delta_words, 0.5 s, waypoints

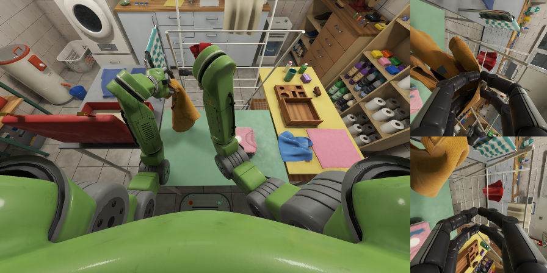R 5 361 457, -6 65 76, 3 -76 65, 0, tips 19 -7 146, 18 6 146, -18 8 145, -18 -6 145. L -147 384 460, 14 56 82, -20 -79 58, 0, tips 18 9 145, 18 -6 143, -18 -7 144, -18 7 144. Base. Head 0 62. Camera 1603, 0 88 47, 100 0 0

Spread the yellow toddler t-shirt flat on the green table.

R right 0t500502499i500497499m500497499r500503500 L right 0t500480489i500528482m500528482r500472482 B500500500
